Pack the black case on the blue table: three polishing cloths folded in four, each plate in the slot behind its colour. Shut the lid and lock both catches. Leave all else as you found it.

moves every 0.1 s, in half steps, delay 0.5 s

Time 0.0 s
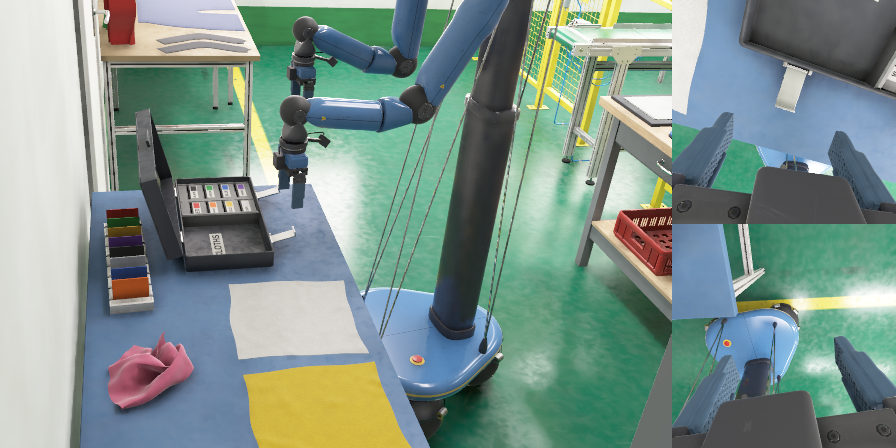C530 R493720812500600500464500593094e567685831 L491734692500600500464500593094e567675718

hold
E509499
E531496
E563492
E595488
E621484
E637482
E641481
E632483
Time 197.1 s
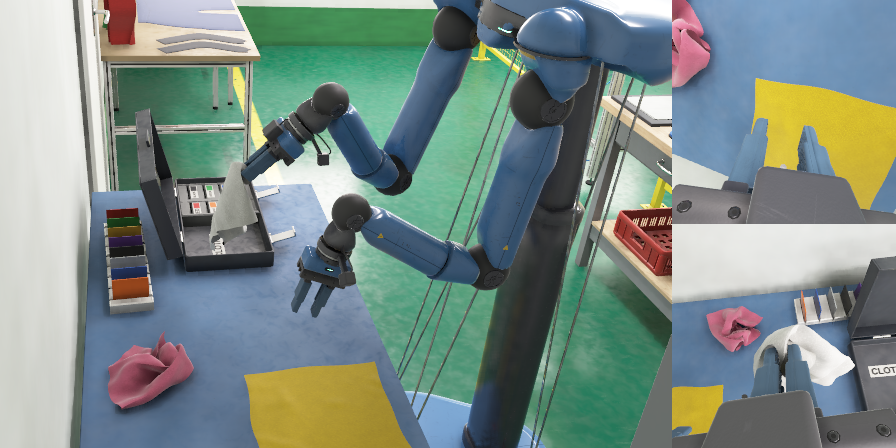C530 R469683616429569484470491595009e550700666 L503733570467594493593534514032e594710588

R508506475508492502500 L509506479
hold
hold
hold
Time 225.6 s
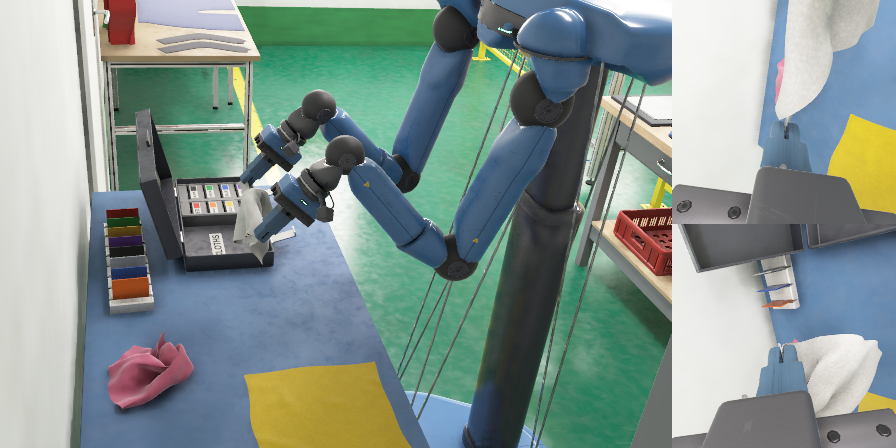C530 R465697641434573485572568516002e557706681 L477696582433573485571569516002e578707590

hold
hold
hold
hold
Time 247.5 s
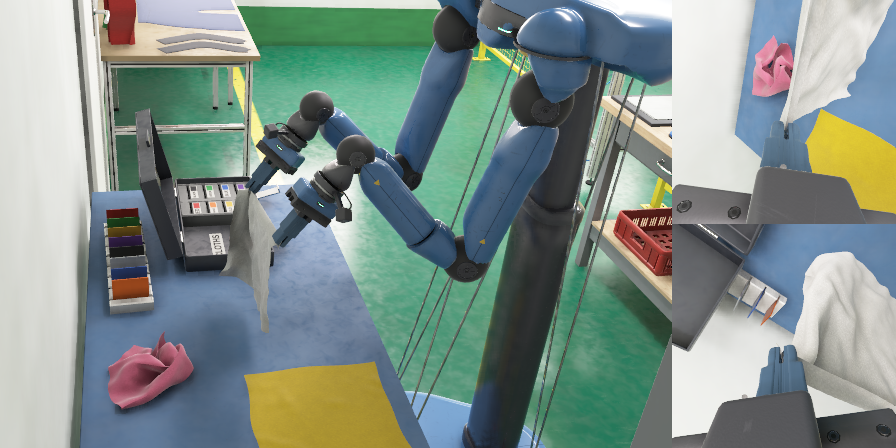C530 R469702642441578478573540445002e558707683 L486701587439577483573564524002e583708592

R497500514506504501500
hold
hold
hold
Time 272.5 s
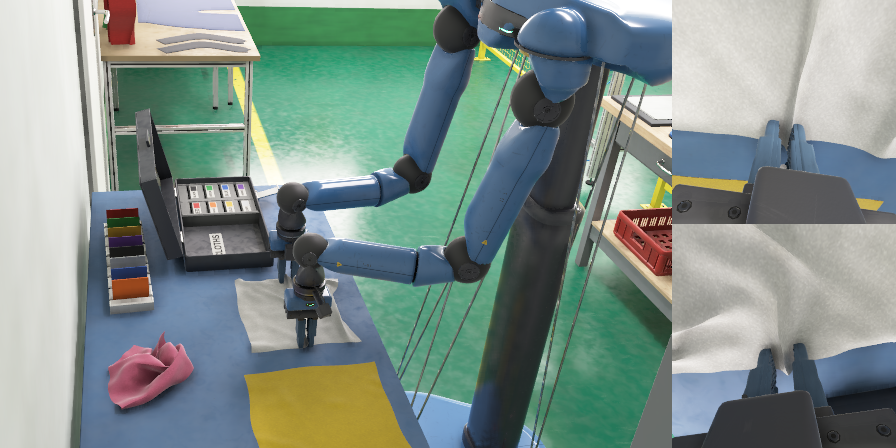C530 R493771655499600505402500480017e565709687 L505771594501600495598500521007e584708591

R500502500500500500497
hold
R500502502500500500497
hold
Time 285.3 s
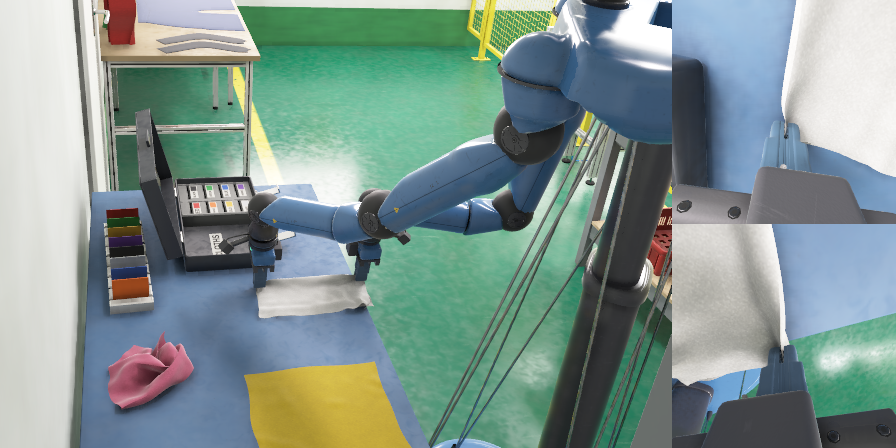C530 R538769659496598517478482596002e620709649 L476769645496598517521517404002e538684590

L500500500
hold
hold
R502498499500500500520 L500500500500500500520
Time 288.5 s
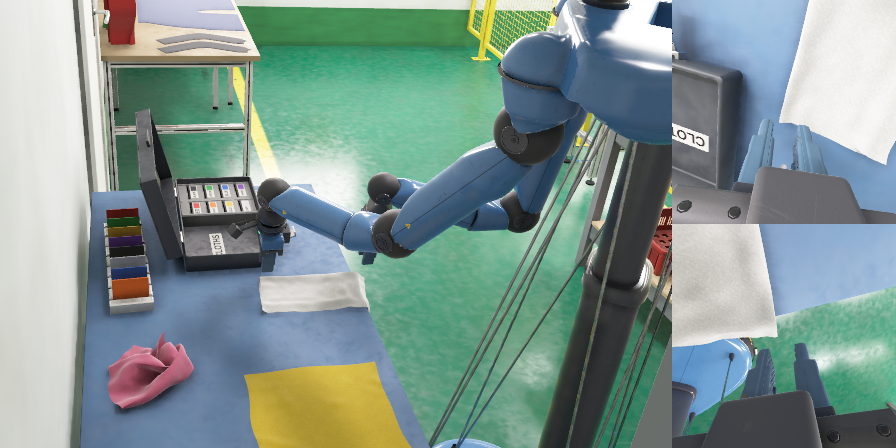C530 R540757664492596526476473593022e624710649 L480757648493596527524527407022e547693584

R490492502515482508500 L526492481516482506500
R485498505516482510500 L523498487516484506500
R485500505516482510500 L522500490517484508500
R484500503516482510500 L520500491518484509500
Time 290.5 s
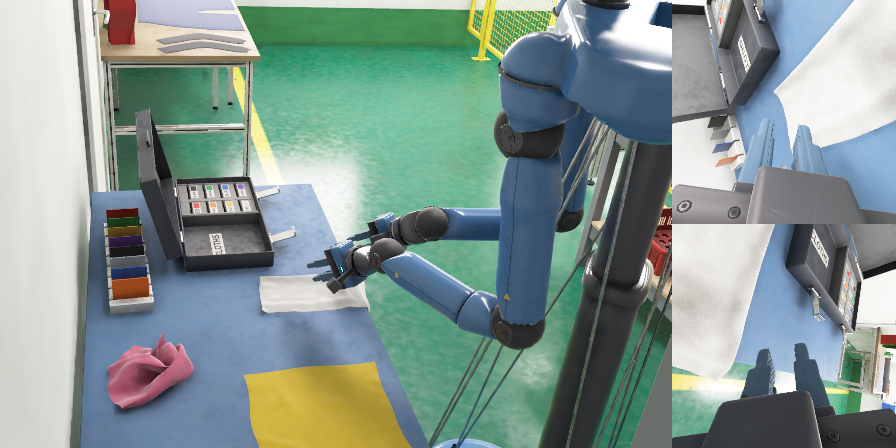C530 R530746660428555543456417533022e650709652 L508746630437555555544583467022e601709540

R496500497 L504498500503494507500
hold
hold
hold
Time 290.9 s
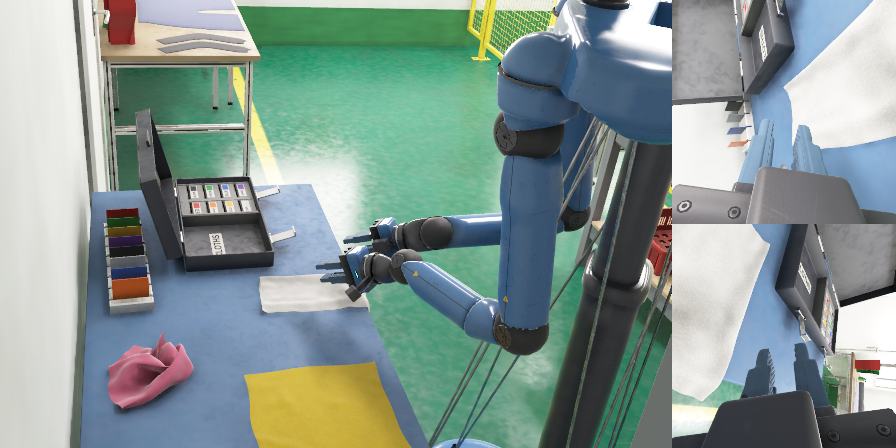C530 R527746659417542536463409520022e654709653 L512747630425543550538590480022e600708535

hold
hold
hold
hold
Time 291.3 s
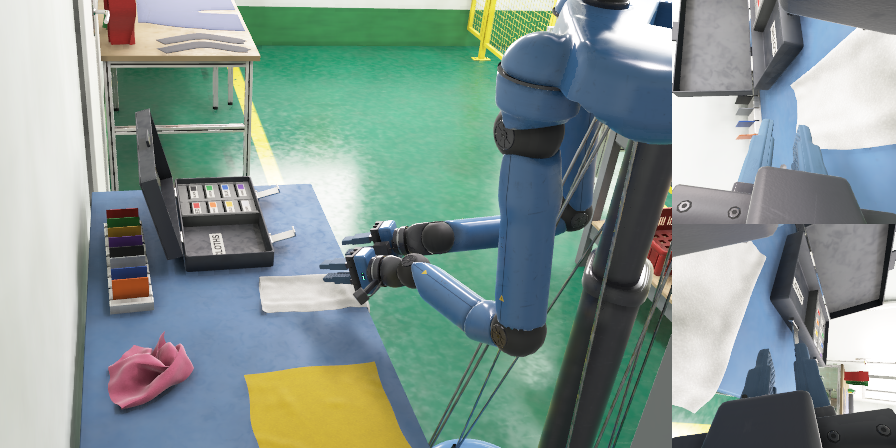C530 R526746658413537532466407516022e655708652 L514747631420537547534593484022e599708535

B500498501
B499494506
B497488514
R503498503 B495481521
B494475527
B494469534
B493464540
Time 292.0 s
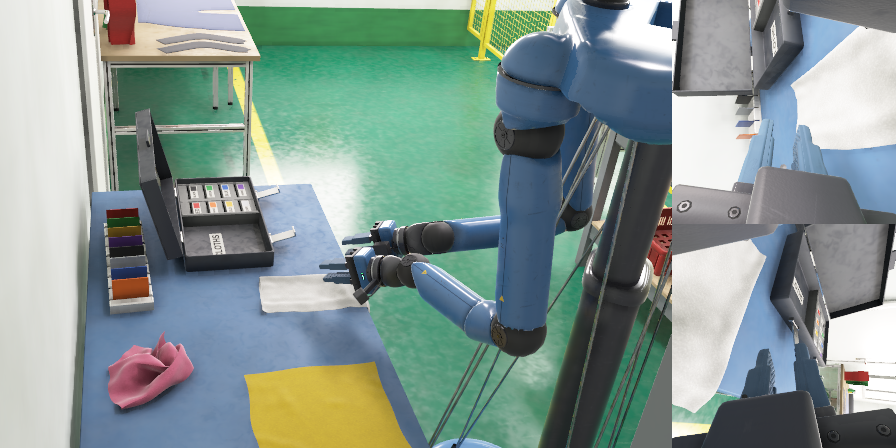C530 R526746658413537532466407516022e655708653 L514747631420537547534593484022e599708535

B492460544
B492456548
B491453552
B491451554
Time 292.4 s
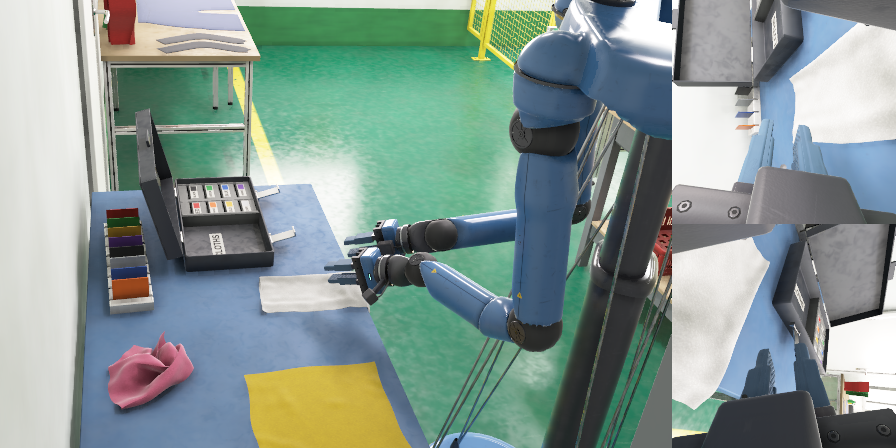C530 R528746658411537526465407513022e656708660 L517747629417537541535593487022e608708539

R500500502 B491450555
B491450556
B490450556
B491451554
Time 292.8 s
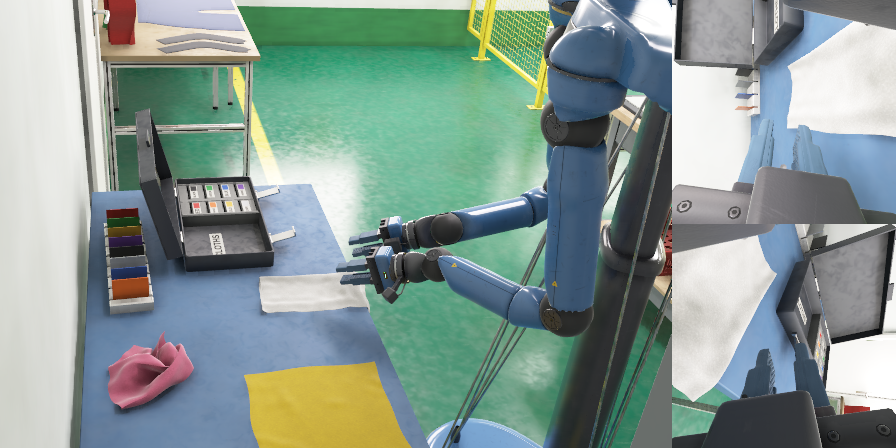C530 R530746658408537513463407508022e657708678 L523747628412537529536593492022e626708552

B491454551
B491457548
B492460544
B493464540
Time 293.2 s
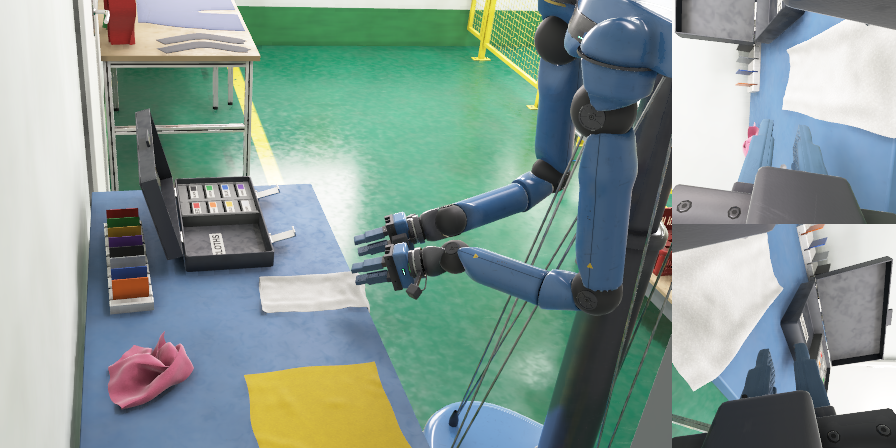C530 R533746659407537497463407502022e654708700 L532746629408537513537593498022e645708570

B494470534
B495476527
B496482520
B497488514
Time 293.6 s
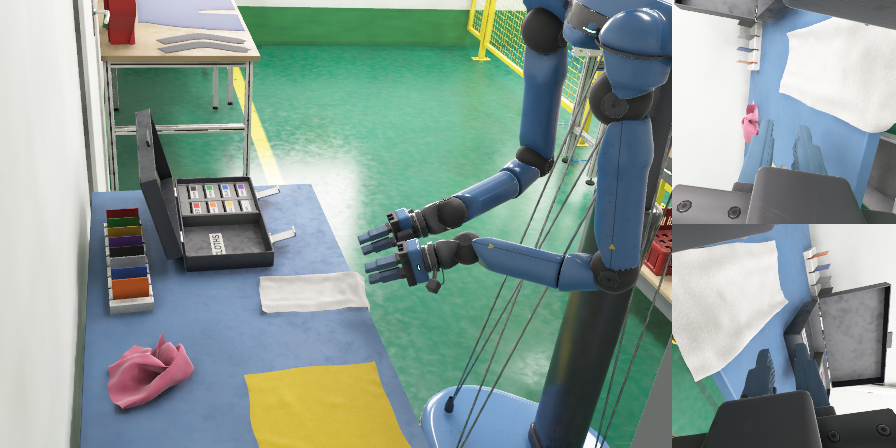C530 R536746660409537482463407496022e649708720 L539746630407537499537593504022e661708590

B498494507
hold
hold
hold
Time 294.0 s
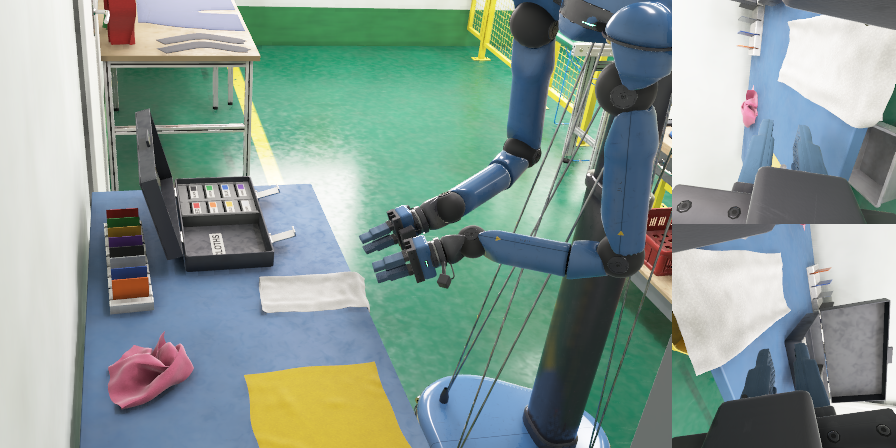C530 R537746661411537473463407492022e643708733 L543746631408537490537593507022e669708605

hold
hold
hold
hold
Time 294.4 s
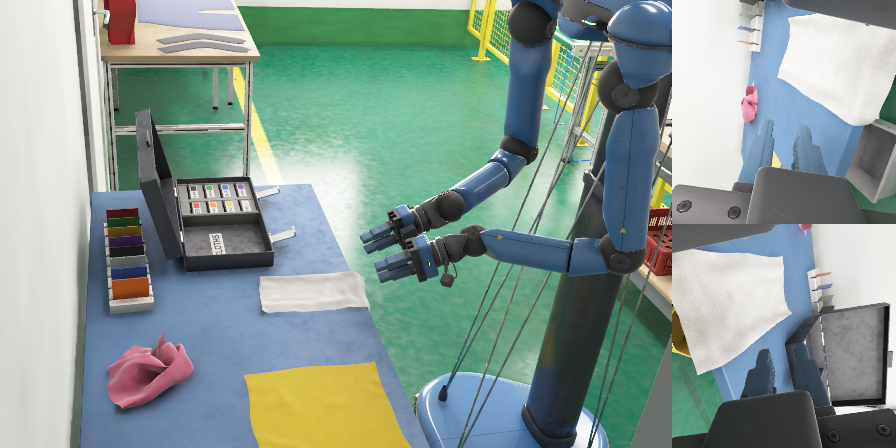C530 R537746661412537472464407492022e642708736 L544747631408537488536593508022e671708609

hold
hold
hold
R505512503499500506540 L505512505499500506540
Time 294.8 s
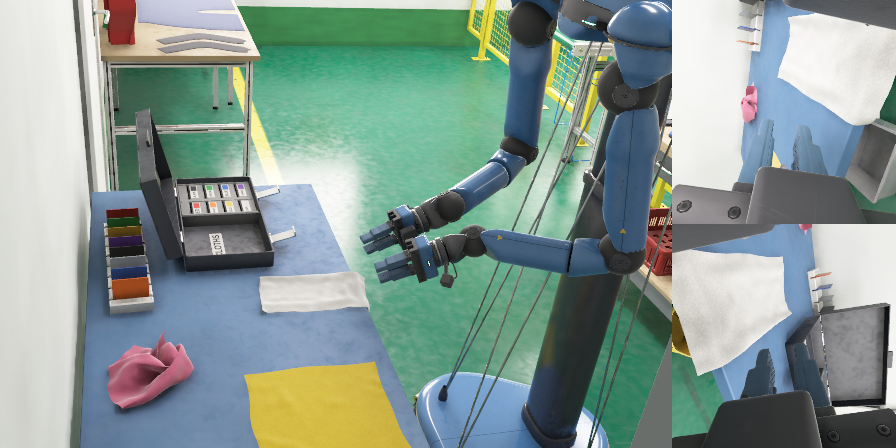C530 R537746661412537472463407492022e642708735 L544747631408537488536593508022e671708609

R513526505497500512500 L510526510497500512500
R519540506496500518500 L517538516496500518500
R522546509495500521500 L521544517495500521500
R522552509495500521500 L521552517495500521500
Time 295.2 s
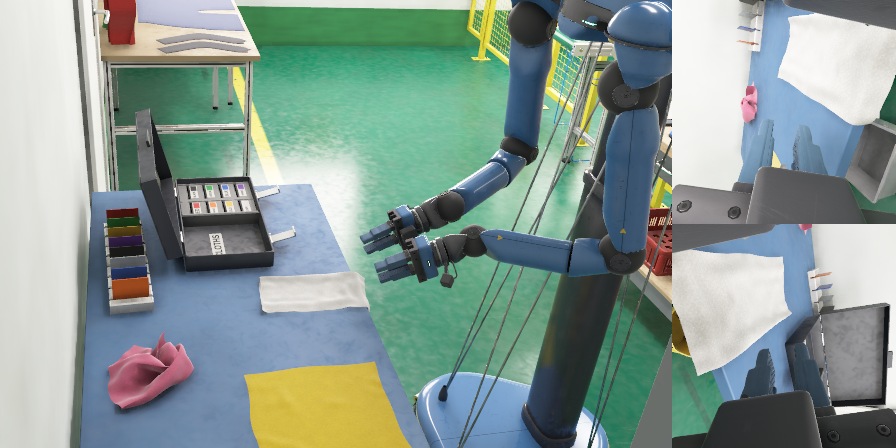C530 R537746661412537472464407491022e642708736 L544747631408537488536593508022e671708609

R519556506493500521500 L516556518495500521500
R511560505493500521500 L509558516495500521500
R505560503495500519500 L503562513497502520500
R504552501496498516500 L500554508498502516500
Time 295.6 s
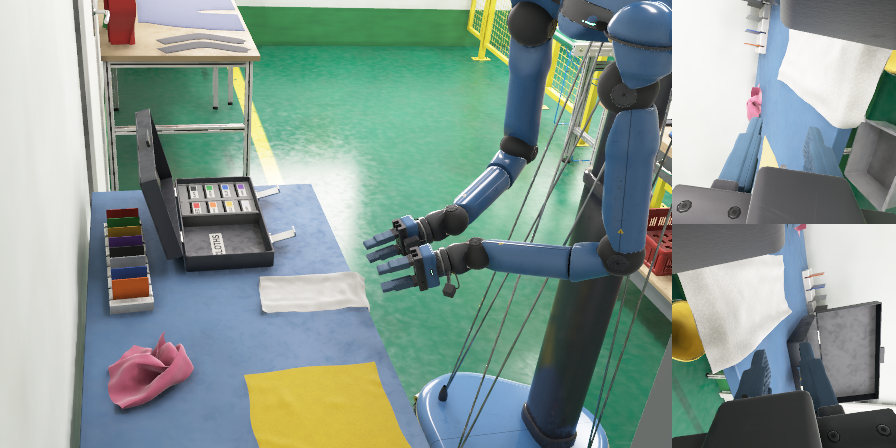C530 R540753662408527471473404494038e642708737 L547753634405527487527596506049e670708608

R502540500498498510500 L501540506498500510500
R502522500499500506500 L501522504499500504500
L501508502
hold
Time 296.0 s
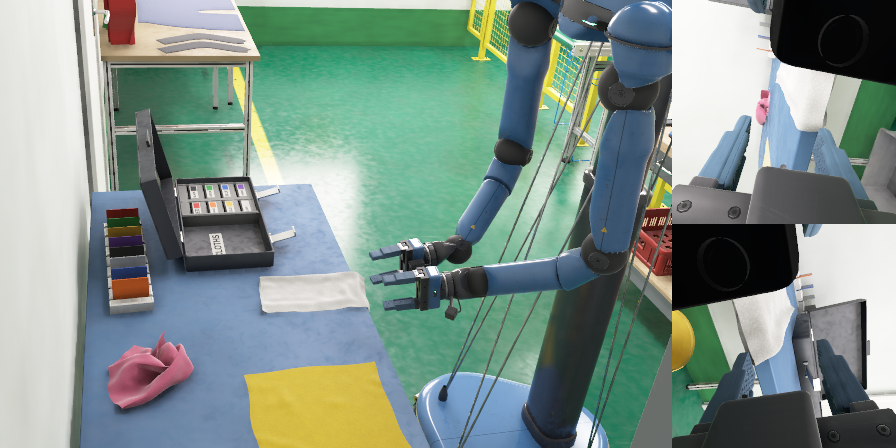C530 R544766664405511471490401498062e637709733 L550766637402510486510599502062e662710610

R500500502
hold
hold
hold
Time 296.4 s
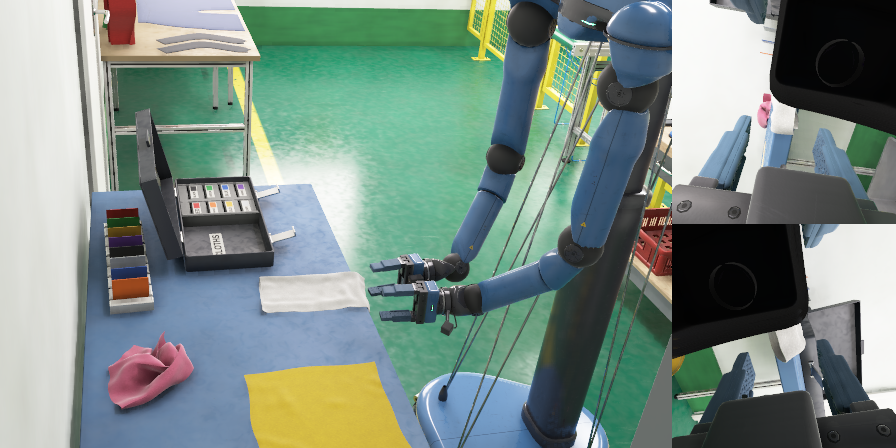C530 R545773664405503469497400499062e631710724 L550773639401503487503600501062e651710617

R500500498 L500500498
hold
hold
hold
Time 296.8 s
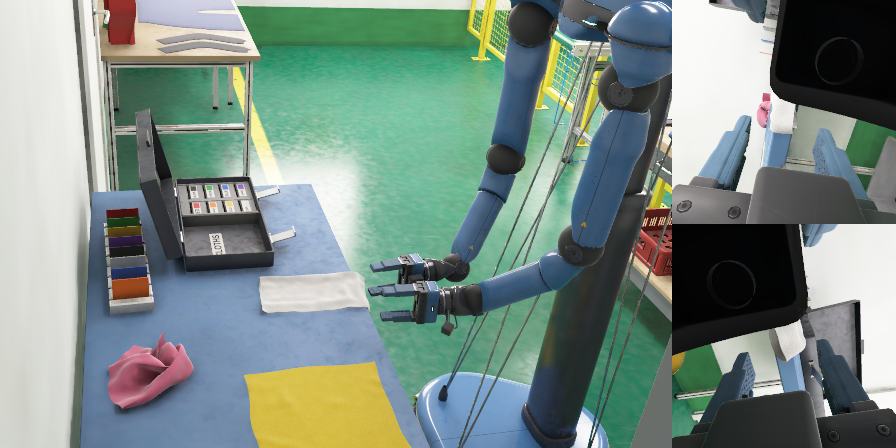C530 R545773664405503470497400499062e630710723 L550773639401504487504600501062e651710617

R486500497 L486498497
R471498493 L470498495
R467498492 L466498494
R468496495 L469498493
R477494495 L477494495
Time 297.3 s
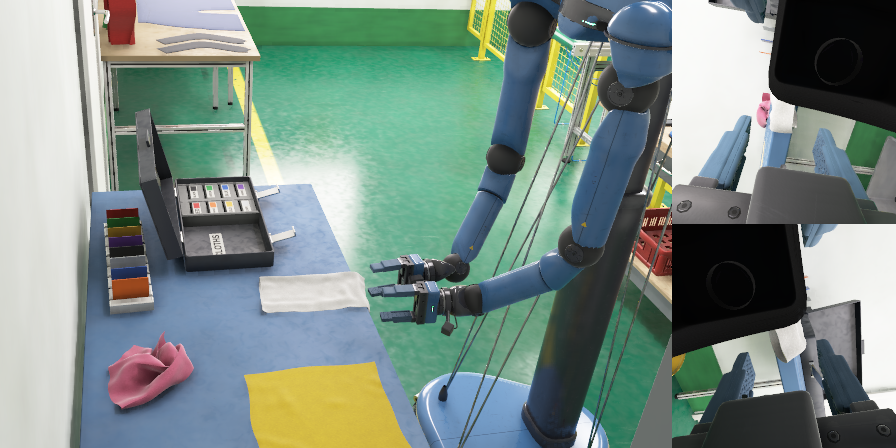C530 R545773663405503470497400499062e630710723 L550774638401504487504600501062e651710617

R486490497 L486490499
R494486499 L494486499
R500484500 L500484500
R506482501 L506482501
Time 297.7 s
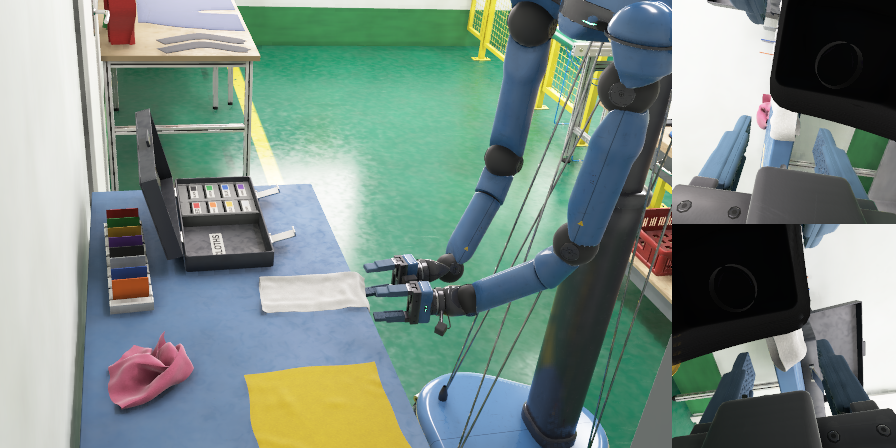C530 R540773662405503470497400499062e628710720 L545773638401504487504600501062e648710619

R510482502 L508480502
R510482502 L510480502
R508482502 L508480502
R504484501 L506484501
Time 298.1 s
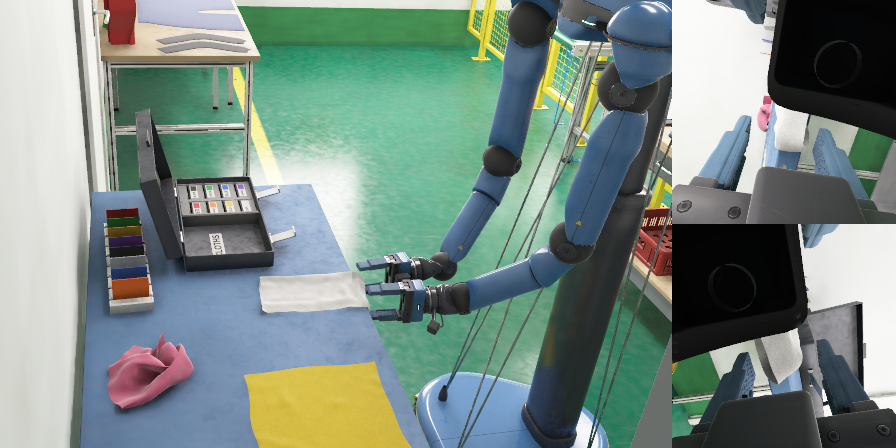C530 R536771662405503470497400499062e628710720 L541771637401504487504600501062e647710619

R500486500 L500486500
R492490498 L492492498
R486494497 L486496497
R490498498 L490498498
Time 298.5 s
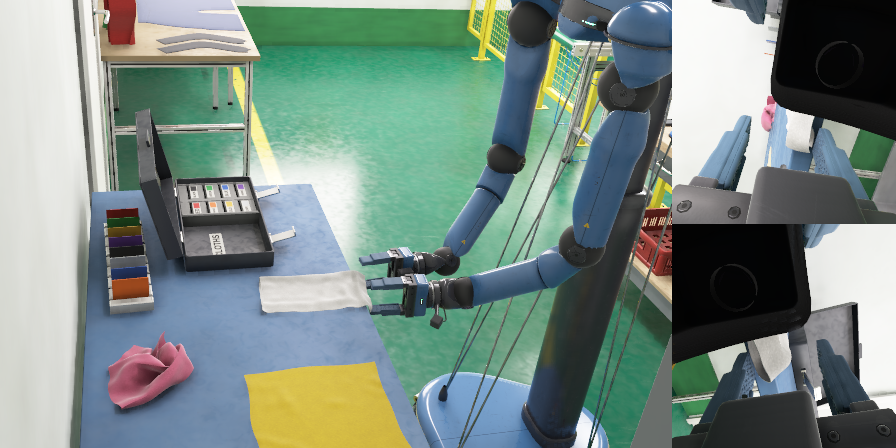C530 R538767662405504470497400499062e632710725 L543767637401504487504600501062e653710616

hold
hold
hold
hold
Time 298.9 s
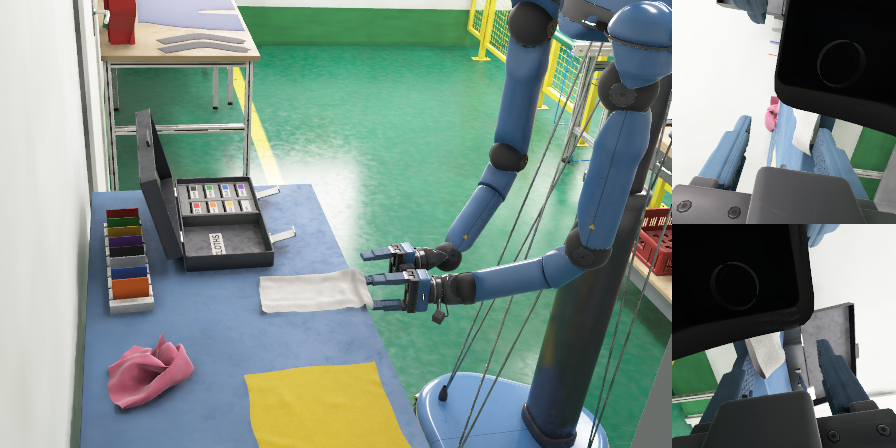C530 R537764662405503470497400499062e633710726 L543764637401504487504600501062e654710615

R500502500500500500494 L500502500500500500494
R498504500 L498504500
R498506500 L498506500
R500510500500500500494 L500510500500500500494
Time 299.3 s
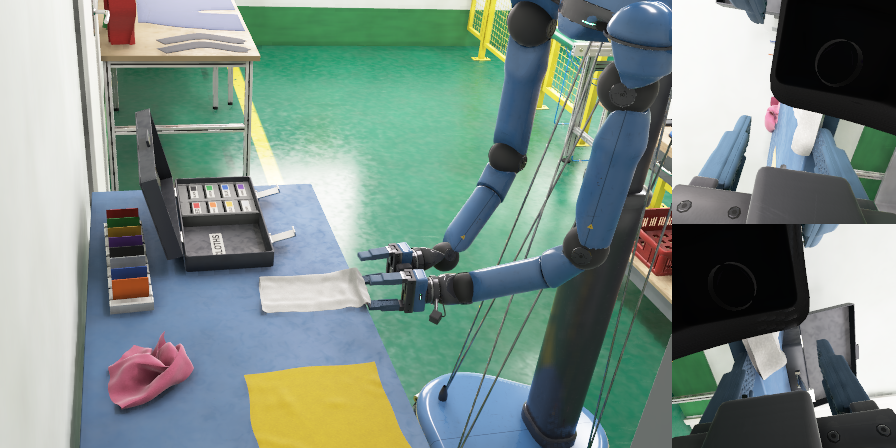C530 R536764662405503470497400499062e632710725 L542764637401504487504600501062e654710615

R500512500 L500510500
R500510498500500500494 L500510500500500500494
R500508500 L500510500
R500506500500500500494 L500508500500500500494
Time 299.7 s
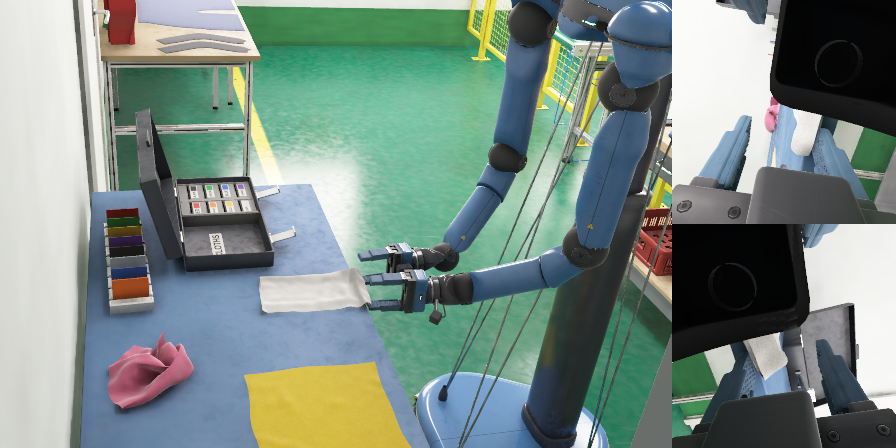C530 R536765662405503470497400499056e632710725 L542765637401504487504600501056e653710616

hold
R500500500500500500494 L500500500500500500494
hold
R500500500500500500494 L502500500500500500494
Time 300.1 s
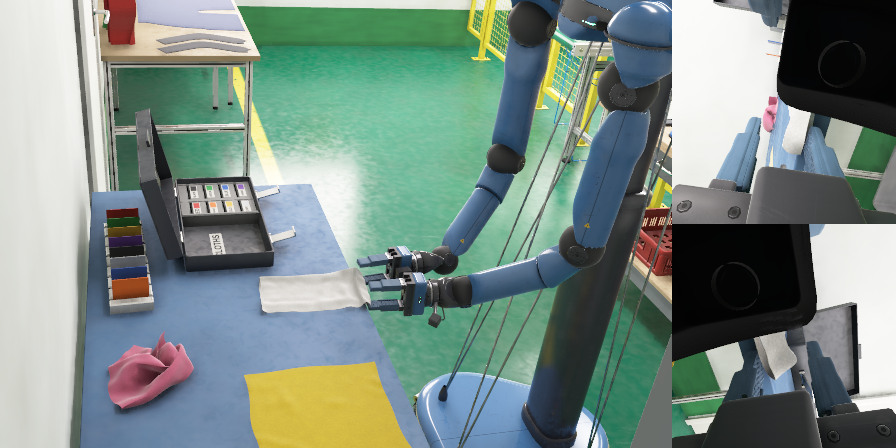C530 R536767662405503470497400499044e630710723 L541767637401504487504600501044e651710617

hold
R500500500500500500494 L500500500500500500494
hold
R500500500500500500494 L500498500500500500494
